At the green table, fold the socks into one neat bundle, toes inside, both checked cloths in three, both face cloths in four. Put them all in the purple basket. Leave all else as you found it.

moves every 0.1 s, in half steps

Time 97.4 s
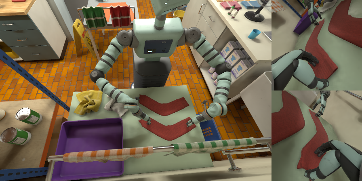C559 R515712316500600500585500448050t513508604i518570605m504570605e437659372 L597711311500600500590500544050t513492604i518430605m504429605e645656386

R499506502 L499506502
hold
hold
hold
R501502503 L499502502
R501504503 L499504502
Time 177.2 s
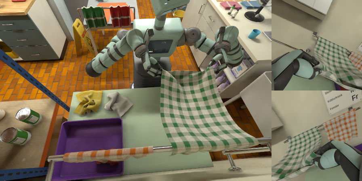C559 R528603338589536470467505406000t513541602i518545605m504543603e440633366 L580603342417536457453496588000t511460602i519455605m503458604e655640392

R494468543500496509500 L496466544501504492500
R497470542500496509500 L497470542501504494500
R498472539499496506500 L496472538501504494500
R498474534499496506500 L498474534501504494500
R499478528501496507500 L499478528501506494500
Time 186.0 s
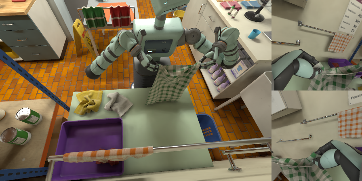C559 R527616355587550502501503400000t513541602i518546605m504543603e435645369 L579617359414550489486498599000t511460602i519455605m503457604e657653398

R500536489502498501500e507544503 L500536489504502500500
R501536487504498502500e509544504 L499536487
R500536485506500501500e506538507 L500534485504500500500
R501534483507504499500 L500534485508498501500
R503534479509506500500 L503534479508494501500e487532501
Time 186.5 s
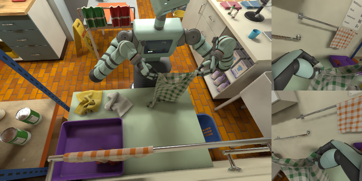C559 R527627350587549504500508400000t513541602i518546605m504543603e437656371 L579627354414550491485493599000t511460602i519455605m503457604e654663400

R502534475509506500500 L502534475508494501500
R500534470507506499500 L502534470508494501500
R500532470507506499500 L501532468507494503500
R501532468509506500500 L501532468507494503500
R503534464509506500500e518530504 L502532466508494501500
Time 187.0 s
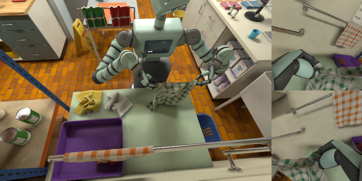C559 R528636341588548504495517402000t513541602i518546605m504543603e439664373 L580636345413548490481484597000t511460602i519455605m503457604e650670399

R504532462507506499500 L504532462508494501500
R503532460507506499500 L504532460508494501500e477524492
R503532460509506500500 L502532461507494503500
R502532461509506500500 L502532461507492503500
R502532461507506499500 L502532461508492501500
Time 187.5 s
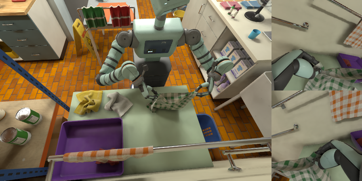C559 R528645330588547503491524403000t513541602i518546605m504543603e443671374 L581645334412547490476477594000t511460602i519455605m503458604e644676398

R504532462508506497500 L504530462508494501500
R503532464510508498500 L503530464508494501500
R502532466509508500500e520516500 L502532466508494501500e477516492
R501530468506506501500 L504532467508494501500
R503532469506506501500 L503532469506494501500
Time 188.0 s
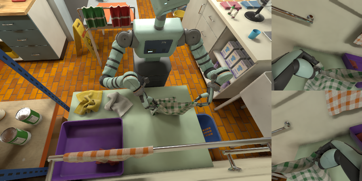C559 R529655319589546502485532407000t513541602i518546605m504543603e448675374 L582655323412546489472467590000t511460602i519455605m503458604e639679396

R503532469506506501500 L500532470506494501500
R501530468506504501500 L501532468506494501500
R501530468509504500500 L503530469506494501500
R502532470509506500500 L503530469508494501500
R502532470506506501500 L503530469508494501500
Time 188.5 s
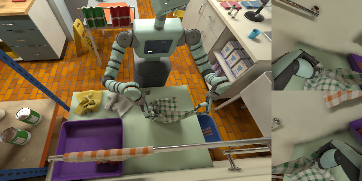C559 R530664309589546502482540410000t513541602i518546605m504543603e452677374 L582664313412546488468460586000t512460602i519455605m503458604e635681394

R503530469506506501500 L502530470506494501500
R503530469506506501500 L502530470506494501500
R502530470506506501500 L503530469506496501500e477504488
R500530470508506501500 L503530469507496499500
R502530470508506501500 L500530470507494499500
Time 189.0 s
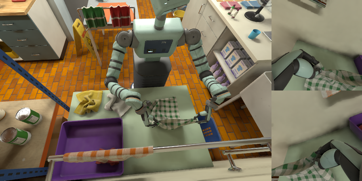C559 R531673300589546501477546414000t513541602i518546605m504542603e456677372 L583673304412547488465454582000t512460602i519455605m503458604e630681390

R502530470506506501500 L500530470506494501500
R500530470506506501500 L502530470508494501500
R503530469507506499500 L504530471508494501500
R503530469507506499500 L502530470506494501500
R502530470508504501500 L502530470506494501500
